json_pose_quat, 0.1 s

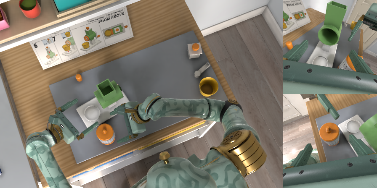R 371 -33 1006, 26 62 -74, 93 -38 0, 98. L 485 33 1011, 8 -94 -34, -100 -9 1, 110. Base. Camera 109 57 2292, 23 -18 -96, -61 -79 0
{"right": {"position": [0.371, -0.033, 1.006], "rotation": [0.199, -0.774, -0.521, -0.300], "gripper": 0.098}, "left": {"position": [0.485, 0.033, 1.011], "rotation": [0.390, 0.605, -0.552, 0.422], "gripper": 0.110}, "base": [0.000, 0.000, 0.000]}

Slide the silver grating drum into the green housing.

{"right": {"position": [0.375, -0.023, 0.992], "rotation": [0.199, -0.773, -0.522, -0.300]}, "left": {"position": [0.485, 0.032, 1.011]}}
